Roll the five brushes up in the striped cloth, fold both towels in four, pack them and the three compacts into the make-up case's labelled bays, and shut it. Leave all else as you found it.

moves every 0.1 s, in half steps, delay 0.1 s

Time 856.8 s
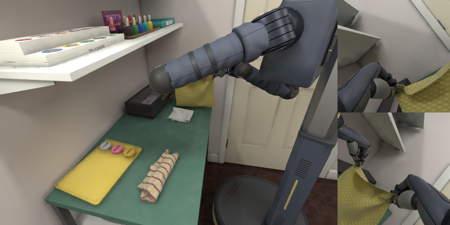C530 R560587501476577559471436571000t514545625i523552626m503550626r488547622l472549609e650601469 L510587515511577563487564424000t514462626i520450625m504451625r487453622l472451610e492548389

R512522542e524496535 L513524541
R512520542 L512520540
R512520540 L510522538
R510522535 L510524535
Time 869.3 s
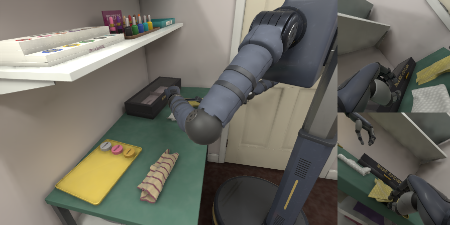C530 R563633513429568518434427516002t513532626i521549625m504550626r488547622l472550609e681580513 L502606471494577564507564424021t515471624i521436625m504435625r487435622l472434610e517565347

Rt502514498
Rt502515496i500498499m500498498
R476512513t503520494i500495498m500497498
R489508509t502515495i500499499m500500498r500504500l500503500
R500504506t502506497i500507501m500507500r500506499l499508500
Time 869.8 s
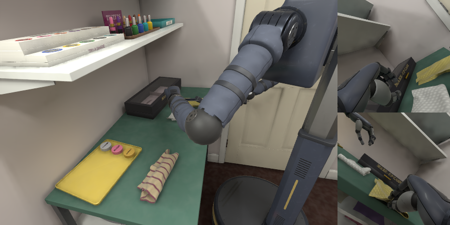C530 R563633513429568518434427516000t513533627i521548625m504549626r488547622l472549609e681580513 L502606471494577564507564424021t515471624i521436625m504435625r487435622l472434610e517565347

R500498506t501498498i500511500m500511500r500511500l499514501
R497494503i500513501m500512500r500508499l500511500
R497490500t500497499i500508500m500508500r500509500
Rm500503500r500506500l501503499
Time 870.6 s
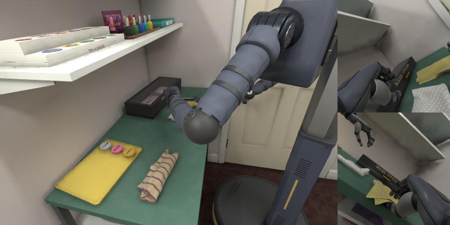C530 R563632514428567518435426516014t515532624i521562625m504562625r488562621l473564609e682579514 L501606472494577564507564423021t515471624i521436625m504435625r487435622l472434610e516565347

hold
R496500501499500499500
R492502503499500496500
R489500503
R489500503500500497500
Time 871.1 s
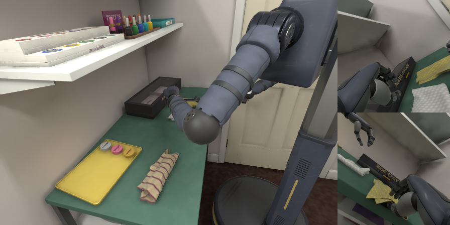C530 R562633514429568517434427516014t515533624i521562625m504562625r488562621l473564609e681579514 L501606472494577564507564423021t515471624i521436625m504435625r487435622l472434610e517565347

R489500503499500496500
R489500503
R489502503500500497500
R489502503500500497500
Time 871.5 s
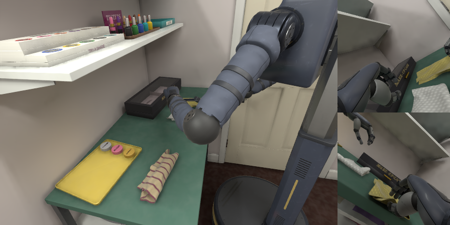C530 R560633515430570517432428517014t515533624i521562625m504562625r488562621l473564609e680580514 L501606472494577564507564423021t515471624i521436625m504435625r487435622l472434610e517565347

R489500503499500496500
R489500503
R490502501500500497500
R494502500
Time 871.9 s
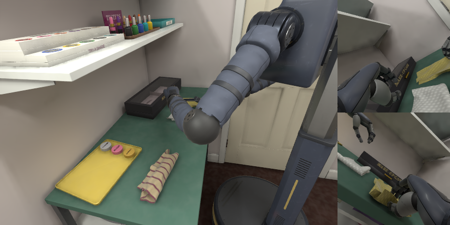C530 R557633515432571517431430517014t515533624i521562625m504562625r488562621l473564609e678581513 L501606472494577564507564423021t515471624i521436625m504435625r487435622l472434610e517565347

hold
hold
hold
R500500500
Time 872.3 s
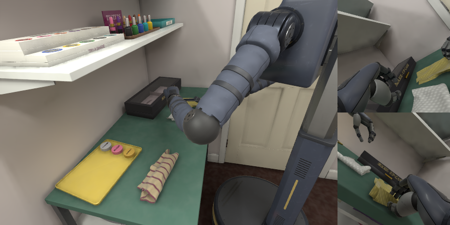C530 R557633515433572517430430517014t515533624i521562625m504562625r488562621l473564609e678581513 L501606472494577564507564423021t515471624i521436625m504435625r487435622l472434610e517565347

hold
hold
hold
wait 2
R496498501499500490500t500495500i500504500m500504500r500504500l500505500
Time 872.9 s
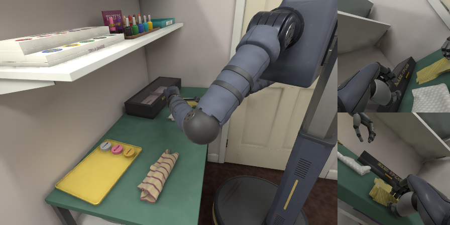C530 R557633515432572517430430517014t515533624i521562625m504562625r488562621l473564609e678581513 L501606472494577564507564423021t515471624i521436625m504435625r487435622l472434610e517565347

R492496503496500482500t500492500i500507500m500507500r500507500l500507500
R489494503493500479500i500506500
R489494503494500477500t500494500
R489498503494500472500t500496500
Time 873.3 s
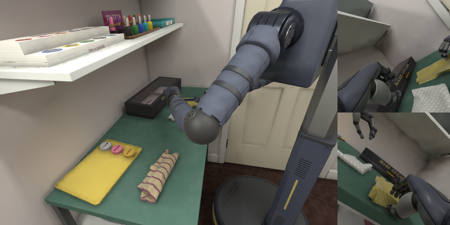C530 R555633516440579515423439519025t515527624i521567625m504567625r488568621l473570609e677581514 L501606471494577564507564424021t515471624i521436625m504435625r487435622l472434610e517565347

R489502503493500468500t500499500
R492504503491500466500
R494504503490500465500t500501500
R496506501490500465500
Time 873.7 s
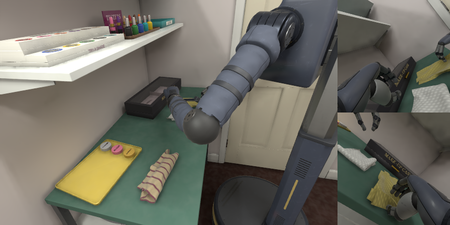C530 R554633516459590510412457522028t515525624i521568625m504569625r488569621l473570609e668572528 L501606472494577564507564423021t515471624i521436625m504435625r487435622l472434610e517565347

R494504500493500468500
R497502500496500479500
hold
R501500499499500499500
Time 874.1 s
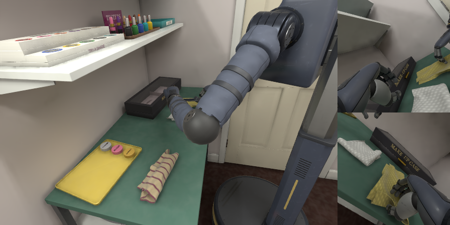C530 R554634516479598506405478523028t515525624i521568625m504569625r488569621l473570609e658564536 L501606472494577564507564423021t515471624i521436625m504435625r487435622l472434610e517565347

hold
hold
hold
hold
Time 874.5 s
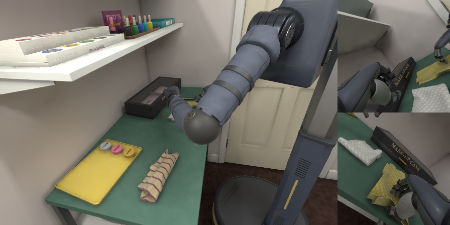C530 R554634516480598505405479523028t515525624i521568625m504569625r488569621l473570609e657564536 L501606472494577564507564423021t515471624i521436625m504435625r487435622l472434610e517565347

hold
R500500500
hold
hold
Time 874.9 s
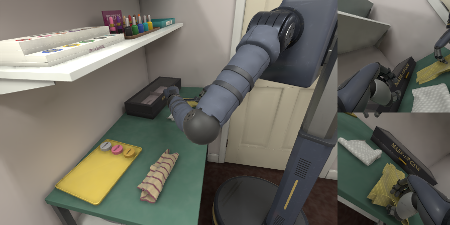C530 R554634516480598505405479523028t515525624i521568625m504569625r488569621l473570609e657564536 L501606472494577564507564423021t515471624i521436625m504435625r487435622l472434610e517565347

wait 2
R501500499t500504500i500495500m500495500r500496500l500495500
R504500499
R507502499m500495500r500495500l500495500
R506502500t500503500i500495500m500495500r500495500l500494500
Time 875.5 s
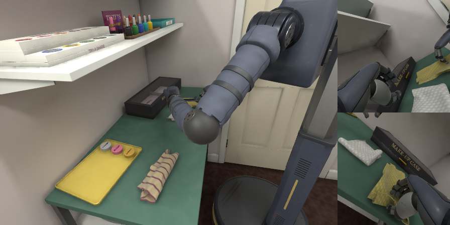C530 R554634516480598505405479523022t515528624i521565625m504565625r488566621l473567610e658564536 L501606472494577564507564423021t515471624i521436625m504435625r487435622l472434610e517565347

R506500500t500503500i500495500m500495500l500494500
R506500500i500495500m500495500r500495500l500494500
R506502500t500503500i500495500m500495500r500495500l500494500
R504502499t500503500i500495500m500495500l500494500
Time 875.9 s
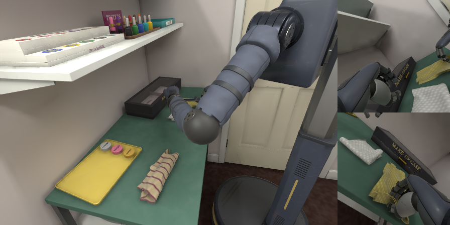C530 R555635516480598505405479523013t515531624i521559625m504559625r488561621l472560610e659564536 L501606472494577564507564423021t515471624i521436625m504435625r487435622l472434610e517565347

R506502497t499503500i500495500m500495500r500495500l500494500
R506502497t499504501i500494500m500494500r500495500l500494500
Rt500504500i500494500m500493499r500495500l500494500
R503502500t500505500i500494499m500497498r500495500
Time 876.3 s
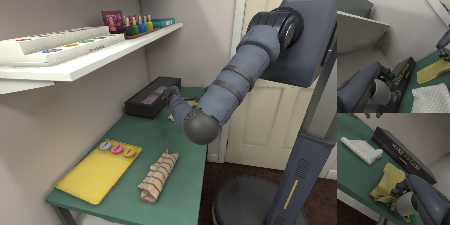C530 R556635516479598505405479523006t515534625i521553626m504556627r488554622l472552610e660564536 L501606471494577564507564423021t515471624i521436625m504435625r487435622l472434610e517565347

Rt500507499i500494498r500495500
R503504500r500495500
Rt500508498i499496499m501496499r500496500
Rt501518494i498492497m501493498
